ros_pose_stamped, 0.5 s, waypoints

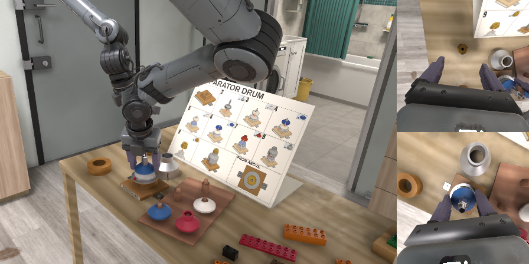R 332 3 73, 24 18 -95, 60 -80 1, 57. L 426 168 132, 32 -7 -94, -20 -98 0, 84. Base. Camera -156 -654 537, 67 63 -40, 70 -71 6
right_pose: {position: {x: 0.3316, y: 0.0029, z: 0.0729}, orientation: {x: -0.937, y: -0.313, z: -0.145, w: 0.045}}
right_gripper: {position: 0.0566}
left_pose: {position: {x: 0.4261, y: 0.1681, z: 0.1316}, orientation: {x: 0.981, y: -0.101, z: 0.166, w: 0.017}}
left_gripper: {position: 0.0837}
base: {forward: 0.0000, left: 0.0000, turn_left: 0.000}

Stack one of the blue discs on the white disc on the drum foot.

right_pose: {position: {x: 0.3314, y: 0.0031, z: 0.0624}, orientation: {x: -0.937, y: -0.313, z: -0.146, w: 0.046}}
right_gripper: {position: 0.0696}
base: {forward: 0.0001, left: -0.0001, turn_left: 0.000}
